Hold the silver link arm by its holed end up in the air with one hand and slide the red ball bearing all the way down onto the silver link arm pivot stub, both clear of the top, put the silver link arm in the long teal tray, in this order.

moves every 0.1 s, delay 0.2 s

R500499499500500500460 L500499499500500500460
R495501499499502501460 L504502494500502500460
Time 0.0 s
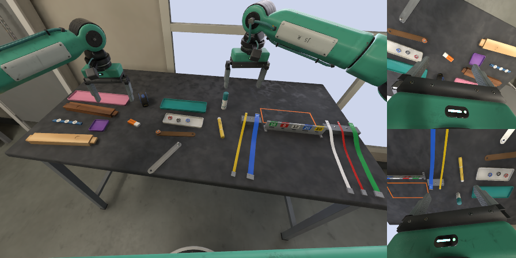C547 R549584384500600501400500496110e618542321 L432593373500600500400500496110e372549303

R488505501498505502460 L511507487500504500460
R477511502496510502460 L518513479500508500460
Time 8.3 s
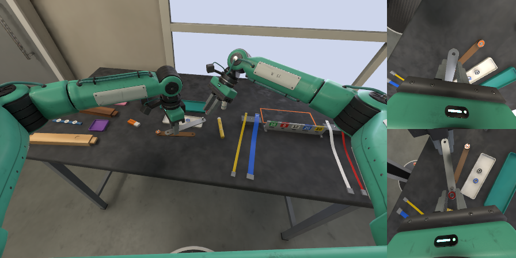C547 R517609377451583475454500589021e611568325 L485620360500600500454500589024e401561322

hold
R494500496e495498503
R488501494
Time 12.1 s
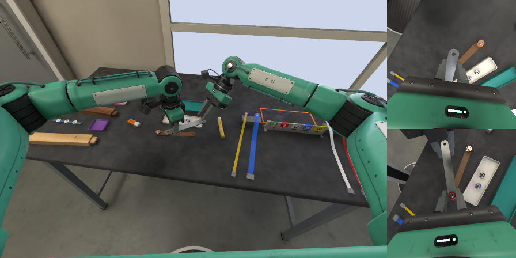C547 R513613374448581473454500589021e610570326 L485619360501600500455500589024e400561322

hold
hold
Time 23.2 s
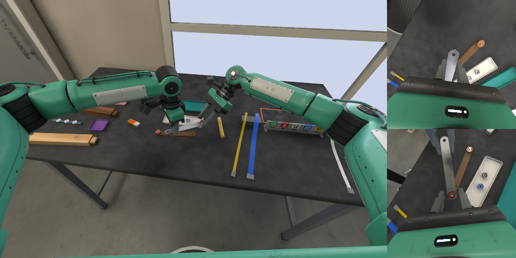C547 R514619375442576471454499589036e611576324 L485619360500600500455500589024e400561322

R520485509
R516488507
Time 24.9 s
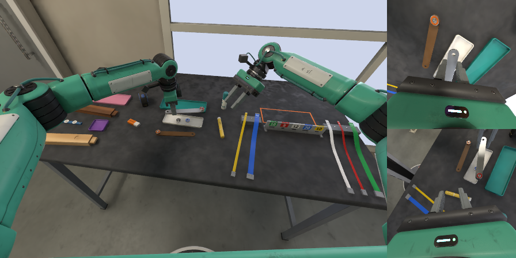C547 R540602380441576471455499589036e624567318 L481622394507600505486496599024e410562326

L495513548505514498500
L496521536504510498500
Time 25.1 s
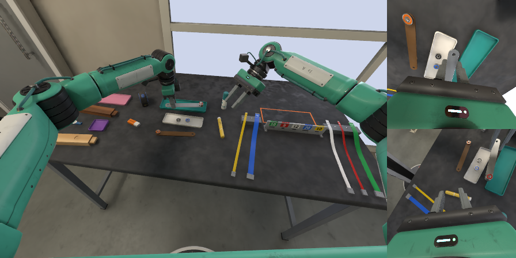C547 R540602380441576471455499589036e624567318 L480623406511599507498494600024e418564328

L497526520
L498525506
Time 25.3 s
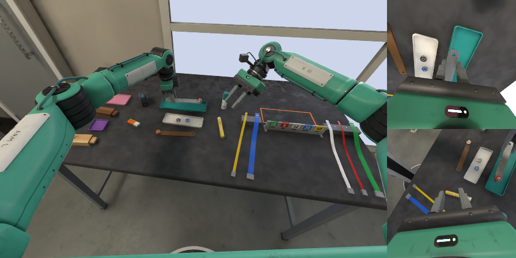C547 R540602380441576471455499589036e624567318 L478627419514599508510490599024e432567330

L499519499
L499511497
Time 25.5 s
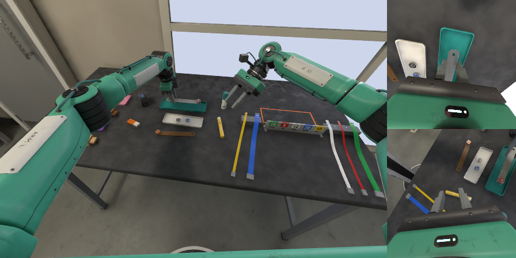C547 R540602380441576471455499589036e624567318 L478631422515599509513490599024e436569330

L499505497
hold
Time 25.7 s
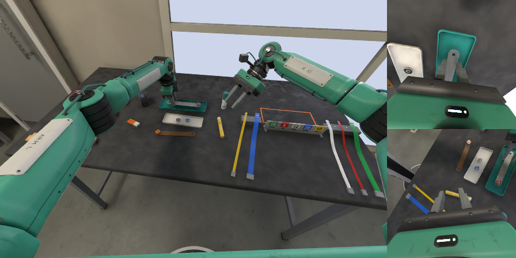C547 R540602380441576471455499589036e624567318 L478636423514599509513489599024e437571330

L499498498
hold
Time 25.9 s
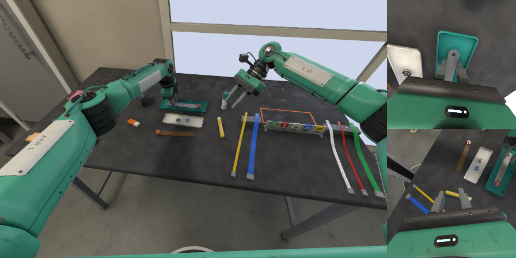C547 R540602380441576471455499589036e624567318 L478638423515598509513489599024e438572330

hold
hold
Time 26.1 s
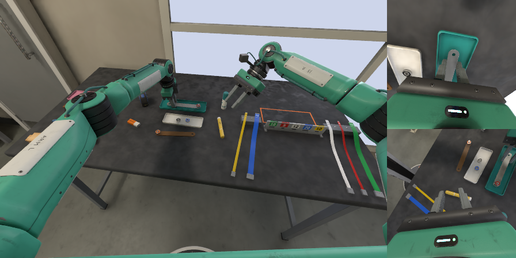C547 R540602380441576471455499589036e624567318 L478638423514599509512489599024e438572330

L499498497
hold
L498498497
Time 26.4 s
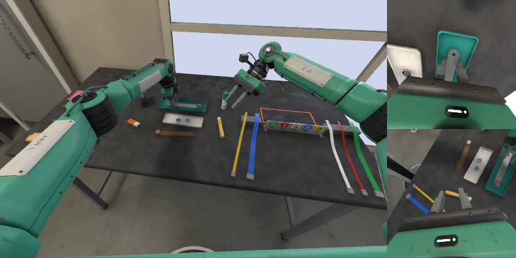C547 R540602380441576471455499589036e624567318 L478638423514599509512489599024e438572330

hold
hold
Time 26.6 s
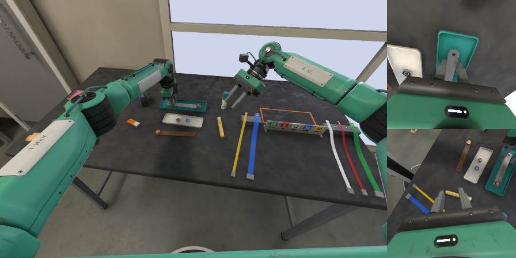C547 R540602380441576471455499589036e624567318 L478638423514598509513489599024e437572330

hold
L500498497500501500510
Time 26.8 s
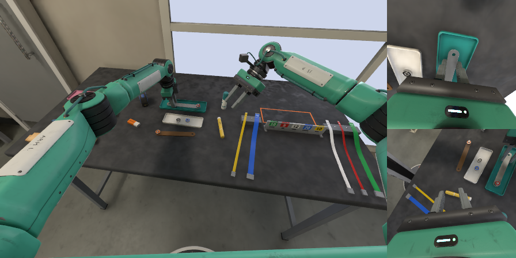C547 R540602380441576471455499589036e624567318 L478638423515598509512489599024e437572330

L499498497500501500509
hold
hold
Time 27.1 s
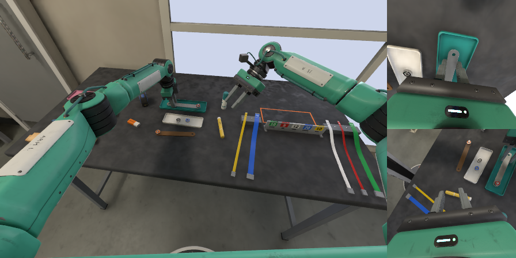C547 R540602380441576471455499589036e624567318 L478638423514599509513489599028e437572330

L499494497
L499483496e497490500
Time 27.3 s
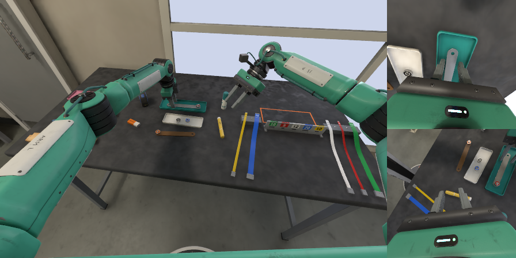C547 R540602380441576471455499589036e624567318 L478637423514599509513489598033e437572330

L498471494
L496462493
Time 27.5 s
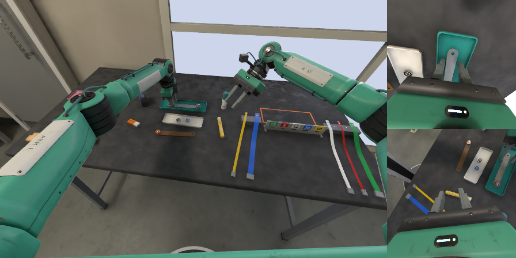C547 R540602380441576471455499589036e624567318 L478636422515599509513489598033e435570330

L497462493
L497469494
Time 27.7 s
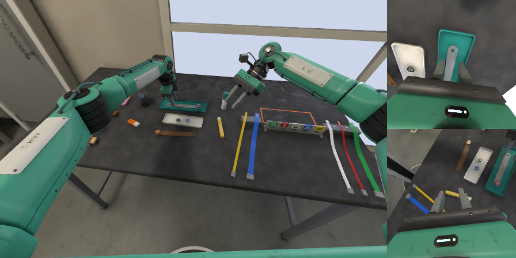C547 R540602380441576471455499589036e624567318 L478632422514599509513489598033e433568330

L499482495
L499491497
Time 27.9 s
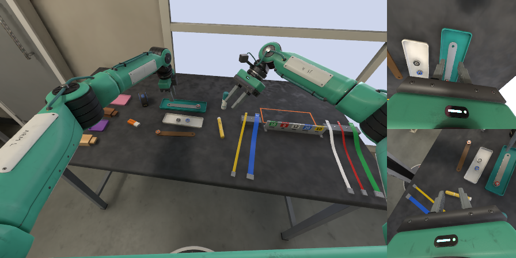C547 R540602380441576471455499589036e624567318 L477623421514598510513488598033e430565330

hold
hold
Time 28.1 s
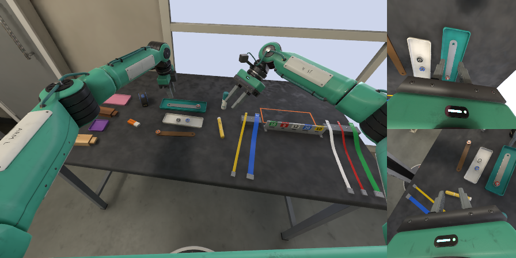C547 R540602380441576471455499589036e624567318 L477619420514598509513489598033e428563330

hold
hold
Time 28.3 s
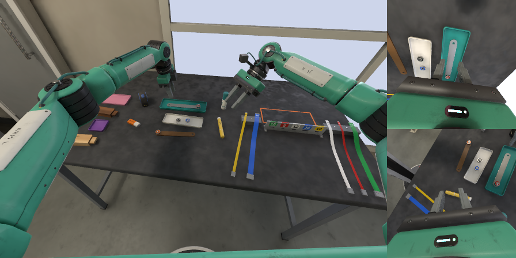C547 R540602380441576471455499589036e624567318 L477619420514599509513489598033e428563330

hold
hold
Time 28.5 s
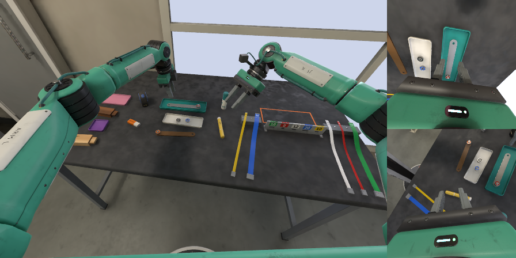C547 R540602380441576471455499589036e624567318 L477619420515599509513489598033e428563330

hold
hold
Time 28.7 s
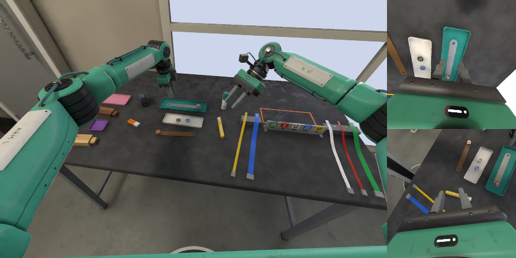C547 R540602380441576471455499589036e624567318 L477619420515599509513489598033e428563330

hold
hold
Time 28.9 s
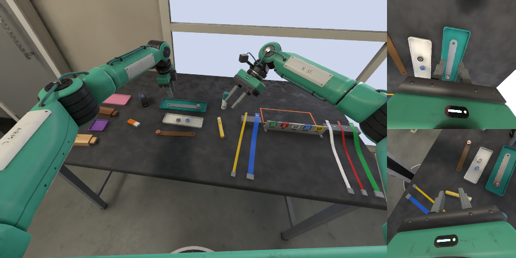C547 R540602380441576471455499589036e624567318 L477619420515599509513489598033e428563330

done
